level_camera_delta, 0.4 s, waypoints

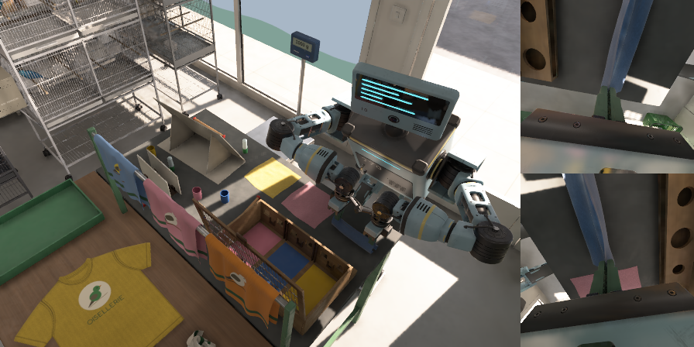R 312 1166 902, 0 100 0, -72 0 -69, 3. L 422 1166 788, 0 100 0, 71 0 70, 2. Base. Camera 1242, 0 72 70, 100 0 0

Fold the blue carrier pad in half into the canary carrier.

R483518485500499499503 L485518484501500501498
